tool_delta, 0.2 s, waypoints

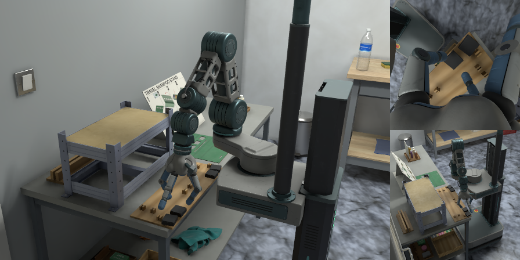R -45 722 1171, -7 99 -14, -91 0 42, 55, tips 0 -37 158, 124 0 138, 0 37 158, -125 0 138. Base. Camera 791, 1 38 93, 100 -1 0

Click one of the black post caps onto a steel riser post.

R496501523500500500499t500501499i500500500m500500499r501500500 B500500500
